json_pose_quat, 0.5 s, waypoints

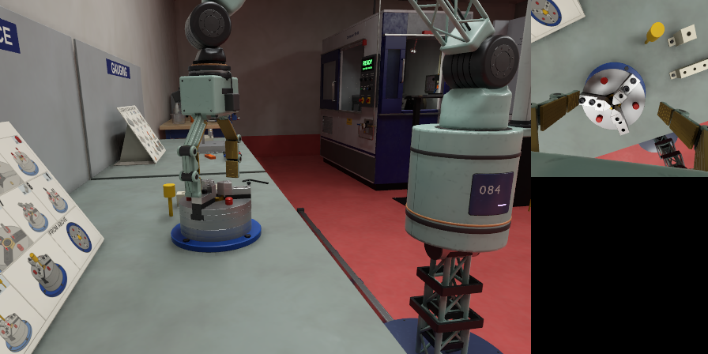R 177 -749 108, 0 0 -100, -88 48 0, 176. Camera 976 -756 307, -96 15 -22, 15 99 -1
{"arm": {"position": [0.177, -0.749, 0.108], "rotation": [0.002, -0.509, 0.861, 0.001], "gripper": 0.176}}

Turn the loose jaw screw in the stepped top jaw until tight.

{"arm": {"position": [0.172, -0.755, 0.108], "rotation": [0.000, -0.500, 0.866, -0.001]}}
